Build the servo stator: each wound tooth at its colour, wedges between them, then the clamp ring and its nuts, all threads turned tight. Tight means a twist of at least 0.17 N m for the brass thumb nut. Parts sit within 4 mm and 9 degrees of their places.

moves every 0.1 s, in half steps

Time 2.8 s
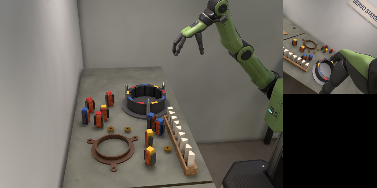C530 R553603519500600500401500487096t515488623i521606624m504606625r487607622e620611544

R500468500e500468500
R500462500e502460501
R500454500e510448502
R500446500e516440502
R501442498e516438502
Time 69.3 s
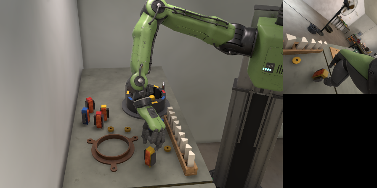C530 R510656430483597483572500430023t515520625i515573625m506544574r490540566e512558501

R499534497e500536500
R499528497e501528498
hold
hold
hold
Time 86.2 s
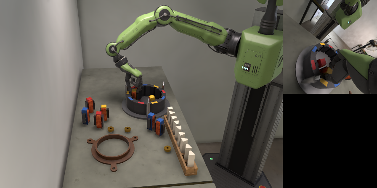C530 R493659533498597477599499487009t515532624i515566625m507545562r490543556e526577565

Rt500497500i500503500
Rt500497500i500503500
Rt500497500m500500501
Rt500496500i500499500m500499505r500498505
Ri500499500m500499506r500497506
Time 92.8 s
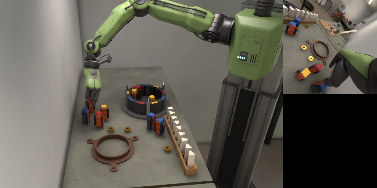C530 R448649489477597497525503403022t515521624i515573625m506543574r490540566e499559545

R476514508497536501500
R475514510497536501500
R475514510497536501500
R475514510497534501500
R478510507497526501500
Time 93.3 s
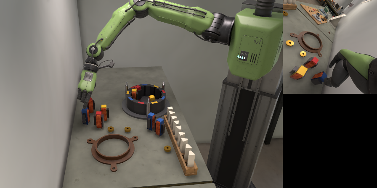C530 R441653492476597503492501400022t515521624i515573625m506543574r490540566e499561547

R485508505500518500500
hold
hold
R502498501499500502500
hold
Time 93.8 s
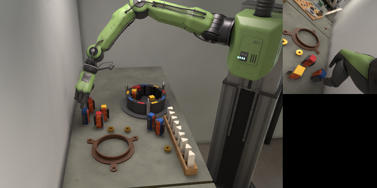C530 R439654493476597504484500401022t515521624i515573625m506543574r490540566e499562547

hold
hold
hold
R500504500
R500518500e501518498
R500532500e499532497
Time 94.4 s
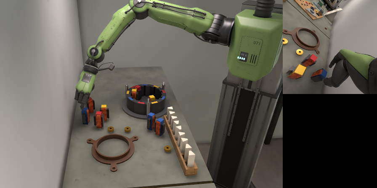C530 R440656493476597504484500401022t515521624i515573625m506543574r490540566e499563547

R498538499e499538497
R499530497e501530498
hold
hold
R502498501
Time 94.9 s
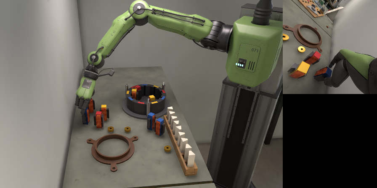C530 R439662493476597504484500401022t515521624i515573625m506543574r490540566e499569547

hold
hold
Rt501504500i500497500
Ri500496500
Rt500504500
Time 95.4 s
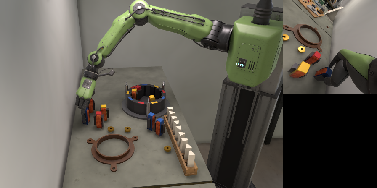C530 R439662493476597504484500401019t515523624i515571625m506543574r490540566e499569547

Rt500503500i500496500
Rt500503500i500496500
Ri500496500
Rt500503500i500496500
Rt500503500i500496500
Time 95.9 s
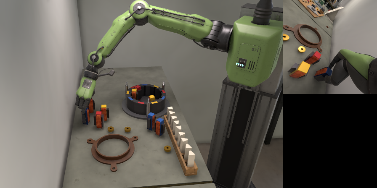C530 R439662493476597504484500401012t515527624i516566625m506543574r490540566e499569547

Rt500503500i500496500
Rt500503500i500496500
Rt500503500i499500500
Rt501513496i502486495m500500498r500500499
Rt503527489i505472487m500500497r500500497
Rt505538481i508462479
Rm500500497r500500497
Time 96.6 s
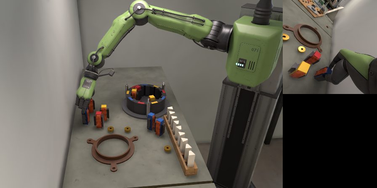C530 R439662493476597504484500401006t516531624i516562625m506543572r490540564e499569547

Rm500500497r500500497
Ri508463480m500500497
Rt504536482m500500497r500500497
hold
Ri508462479m500500497r500501497
R500492500e501492498
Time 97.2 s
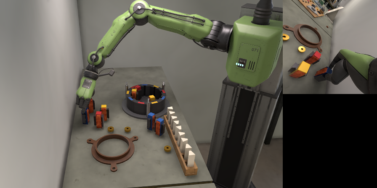C530 R439662493476597504484500401006t515532623i515562625m507544568r490540559e499569547

R500478500m500500497r500501498e501478498
R501462498e500464500
R503448499m500501498r500501499e500456500
R503436499e502452501
R502440501e500454500
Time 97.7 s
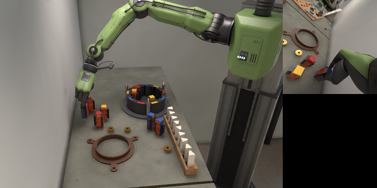C530 R439653493476597503484500401006t516532623i515562625m507544564r490542557e499560547

R504448501m500501499r500501499e500454500
R504450501e500456500
R504450501e501456498
R504448501e501454498
R504448501e501454498
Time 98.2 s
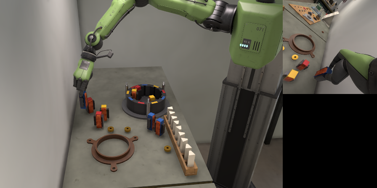C530 R439639493476597503485499401006t516532623i515562625m507545563r490543556e499547547

R504450501e501454498
R504460501e499456497
R506474502e499468497
R504488500e499486497
Re499500497
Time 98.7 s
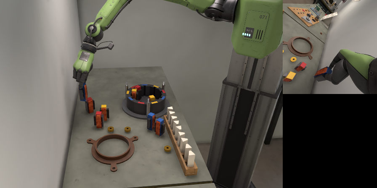C530 R440631493476597504484500401006t516532623i515562625m507545563r490543556e499538547

hold
hold
hold
B498500500
B490500500
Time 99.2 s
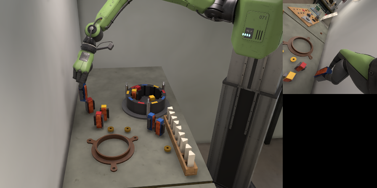C530 R440631493476597504484500401006t516532623i515562625m507545563r490543556e499538547

B477500500
B463500500
B451500499
B443500499
B439500499
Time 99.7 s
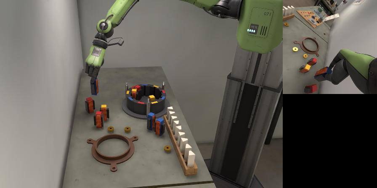C530 R452631510476597504484500401006t516532623i515562625m507545563r490543556e511538564

B439500499
B443500500
B451500500
B462500500
B474500500
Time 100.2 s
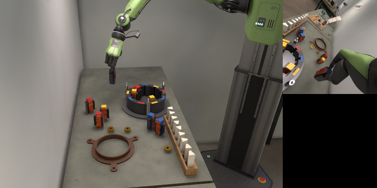C530 R469631534476597504484500401006t516532623i515562625m507545563r490543556e528538587

B488500500
hold
hold
hold
hold
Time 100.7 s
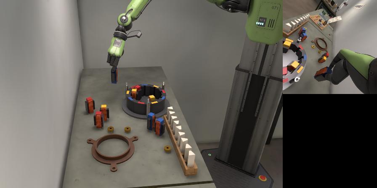C530 R469631535476597504484500401006t516532623i515562625m507545563r490543556e529538590

hold
hold
hold
R511498493503492499500
R526500488503482499500
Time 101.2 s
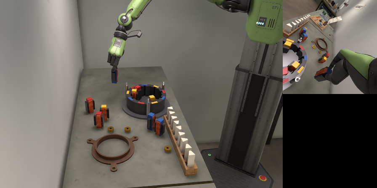C530 R471631535476597504486501401006t515532623i515562625m507545563r490543556e529538589

R540500485503474499500
R545502482503470499500
R547502481503466499500
R547506481503466499500
R547506481504466500500
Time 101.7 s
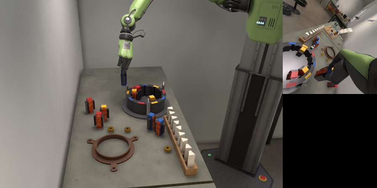C530 R482632530476597500514503401006t516532623i515562625m507545563r490543556e529537588

R549504484504466500500
R550502486502466501500
R552502487500466500500
R551502489501466498500
R548500490499466497500
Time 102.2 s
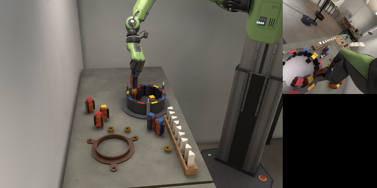C530 R495634526477597494544505410006t516532623i515562625m507545563r490543556e529535586

R548498490499466497500
R548494492497466497500
R547496494497466497500
R548498496497466497500
R548500498497466497500
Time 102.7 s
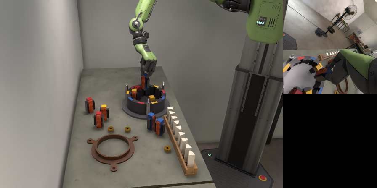C530 R508634524483597486570502429006t515532623i515562625m507545563r490543556e529534583

R548502498497466497500
R549506499497466497500
R551510502496468499500
R539510504498476499500
R525504503498484499500
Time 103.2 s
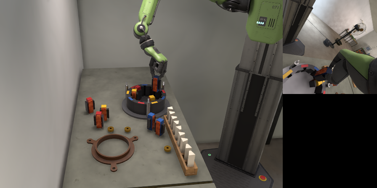C530 R520636524489597479588499452006t516532623i515562625m507545563r490543556e529533580

R515502501499492497500
hold
R500498500500500500500
hold
hold
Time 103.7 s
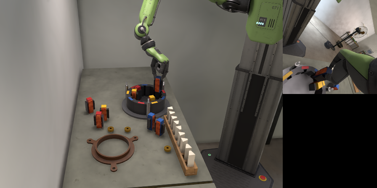C530 R522637524491597478589498455006t515532623i515562625m507545563r490543556e529534579

hold
R500502500
R500514500e501514498
R501526498e501528498
R501530498e501532498
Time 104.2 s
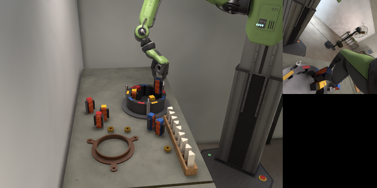C530 R522640525491597478589498455006t516532623i515562625m507545563r490543556e529537579

R501516498e501522498
hold
hold
hold
hold
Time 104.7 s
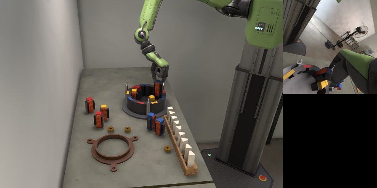C530 R522642524491597478589498455006t515532623i515562625m507545563r490543556e529539579

hold
R498496499
R498494499500498500500
hold
hold
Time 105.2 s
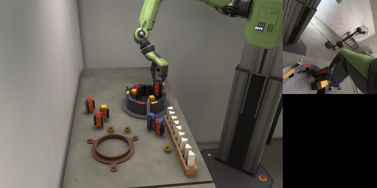C530 R522642525491597478590498456006t515532623i515562625m507545563r490543556e529539579

hold
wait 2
R501500498
R501502498e500506500
R503504499e500510500
R501506498e500508500
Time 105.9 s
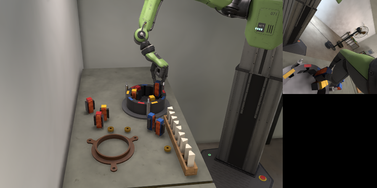C530 R522643524492597478590498456006t515532623i515562625m507545563r490543556e529540579

R501506498t503536482e500508500
R500506500e500508500
R500506500e500508500
R501508498e500510500
R503508499e500510500
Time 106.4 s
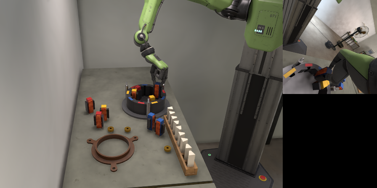C530 R522645524491597478590498456006t515532623i515562625m507545563r490543556e529542579

R501506498e500510500
R500506500e500510500
R500506500e500510500
R502506501e500510500
R503506499e500508500
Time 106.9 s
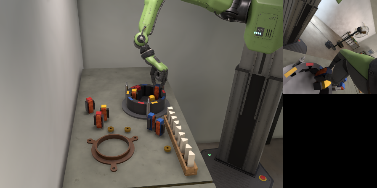C530 R522648525492597478590498456006t515532623i515562625m507545563r490543556e529545579

R501504498e500506500
R501502498e500506500
hold
hold
R500498500
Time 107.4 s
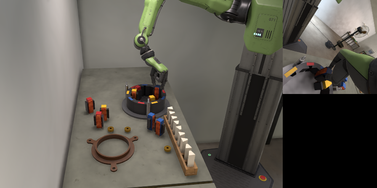C530 R522649524492597478590498456006t515532623i515562625m507545563r490543556e529546579

hold
hold
R501500498
R501508498e500510500
R503524499e500526500
R500538500e500538500
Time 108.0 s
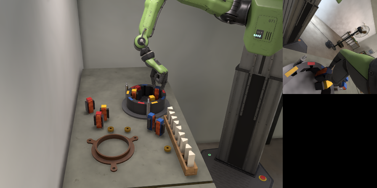C530 R522650524491597478590498456006t515532623i515562625m507545563r490543556e529548579

R500542500e500542500
R499536497e500540500
R501522498e500526500
hold
hold
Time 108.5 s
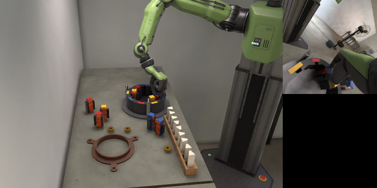C530 R522659524492597478590497456006t514532623i515562625m507545563r490543556e529556579

hold
hold
R500500500t504528488i506470486
Rt501510497i502489497
Rt500499500i500501500
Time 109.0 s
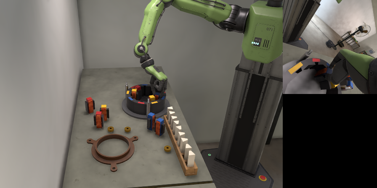C530 R522659524491597478590498456007t515532624i515563625m507545563r490543556e529556579

Rt500498500i500502500
Rt500497500i500503500
Rt500496500i500503500
Rt500495500i500504500m500499505r500498504
Rm500499506r500499505
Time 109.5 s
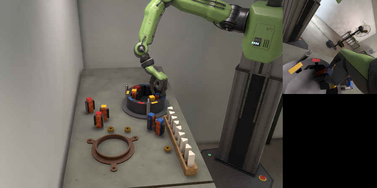C530 R522659524491597478590498456014t514527624i515568625m507545564r490543556e529556579

Ri500501500m500500506r500500506
Rt501499501m500500506r500499506
Rm500499505
Rr500498504
hold
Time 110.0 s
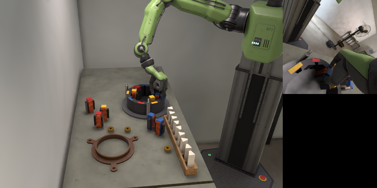C530 R522659524491597478590498456017t515525624i515569625m507544573r490541564e529556579

Rm499500501r500500501
R500490500e500490500
R500474500e500474500
R500460500m500500501e499462502
R502460501e499458502
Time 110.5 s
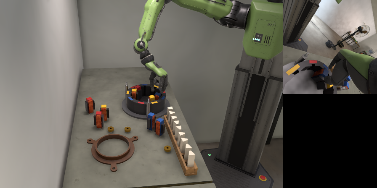C530 R521654524491597478590498456016t515525625i515569625m506543574r490540566e529551579

R502470501e499470502
hold
hold
hold
hold
hold
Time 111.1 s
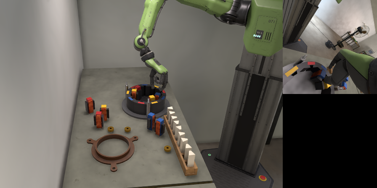C530 R522650524492597478590498456016t515525625i515569625m506543574r490540566e529548579

B502500500
B511500500
B525500500
B535500500
B534500500
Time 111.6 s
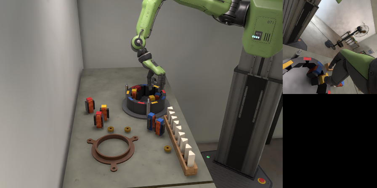C530 R518650520491597477590498456016t515525625i515569625m506543574r490540566e523548572

B523500500
hold
hold
hold
hold
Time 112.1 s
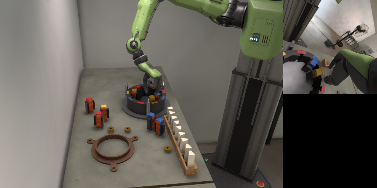C530 R514650513491597477590498456016t515525625i515569625m506543574r490540566e520548567

hold
hold
hold
hold
R501494496501508498500t500496500i500504500
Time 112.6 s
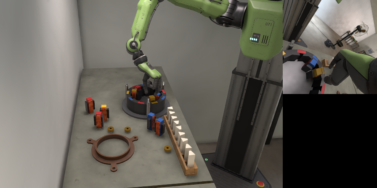C530 R513650513491597477590498456016t515525625i515569625m506543574r490540566e520548567

R500492489503518497500
R501486485505526493500
R502482484505532491500
R502482482505534491500
R501482479505536491500
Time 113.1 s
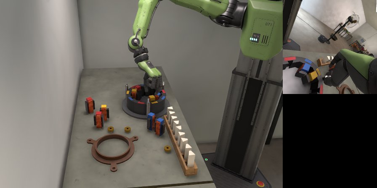C530 R513647509492598484576495435022t515521625i515573625m506543574r490540566e521546570

R501482479505536491500
R501484481503534491500
R501484481503534491500
R499484480503534491500
R499482478505534491500
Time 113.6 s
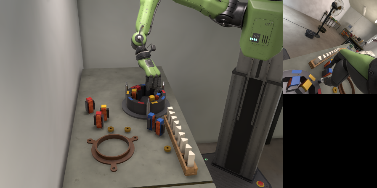C530 R513643505496599489554493416022t515521625i515573625m506543574r490540566e522544573

R498484478505534491500
R497484480503534491500
R499484480502534490500
R499486480503536491500
R497486480503536491500
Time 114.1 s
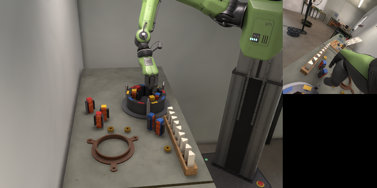C530 R513639499503600494524493403022t515521625i515573625m506543574r490540566e523541572

R498484478502534490500
R499484478502534490500
R499486480502534490500
R497488480502534490500
R498488478502534490500
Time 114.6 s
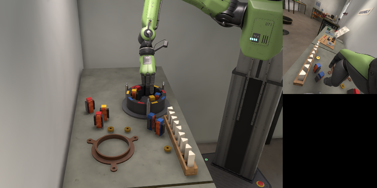C530 R513634493511599494488495401022t515521625i515573625m506543574r490540566e524537569

R498488478502534490500
R499490478502534490500
R499492478500534489500
R498492478499536491500
R498492478499534491500
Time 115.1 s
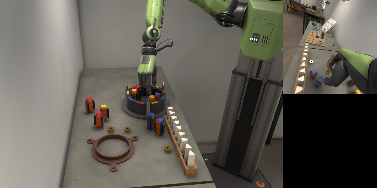C530 R512632488517598491460498409022t515521625i515573625m506543574r490540566e526532562

R501494481498526493500
R500496487500518496500
R500498494499508497500
hold
hold
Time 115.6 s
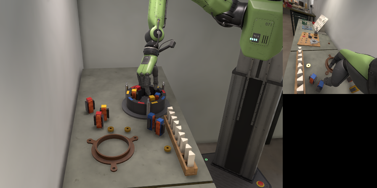C530 R512631484520597487444500417022t515521625i515573625m506543574r490540566e527529557

hold
hold
R500504500
R500514500e500516500
R500530500e501530498
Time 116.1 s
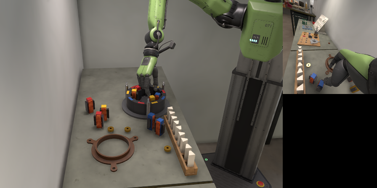C530 R512632484520597486444500417022t515521625i515573625m506543574r490540566e527531558

R500546500e500540494
R501556498e499546491
R501554498e499546491
R499550497e500544496
R501548498e499544497
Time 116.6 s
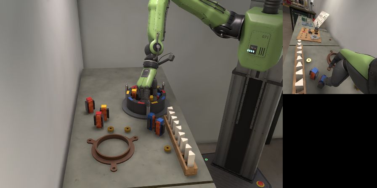C530 R512647484520597487444501417022t515521625i515573625m506543574r490540566e527543557

R501548498e501544498
R499542497e501542503
R499528497e502536507
hold
hold
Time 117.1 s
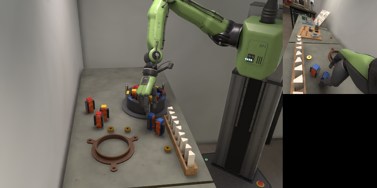C530 R512654484520597486444500417022t515521625i515573625m506543574r490540566e527553558

hold
R502502501
hold
R500502500
R500512500e500512500
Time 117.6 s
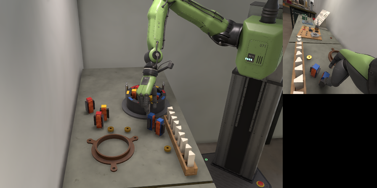C530 R512654484520597486444500417022t515521625i515573625m506543574r490540566e527553558

R501526498e500528500
R501538498e501538498
R501534498e501534498
R500522500e501522498
hold
